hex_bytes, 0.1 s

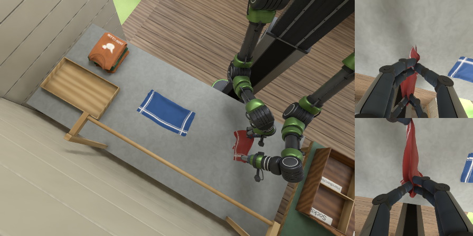R 429 902 137, -3 99 -10, -97 -1 25, 0, tips 0 -10 144, 12 5 146, -12 5 145. L 396 901 17, 2 99 10, -97 -1 25, 0, tips 0 9 145, 12 -3 146, -12 -4 147. Base. Camera 1157, 5 97 24, 100 -5 0

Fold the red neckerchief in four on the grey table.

8227A07DD82180379EFFF80080080080080080080080080081976D7D880A7FD798FFF800800800800800800800800800800800800
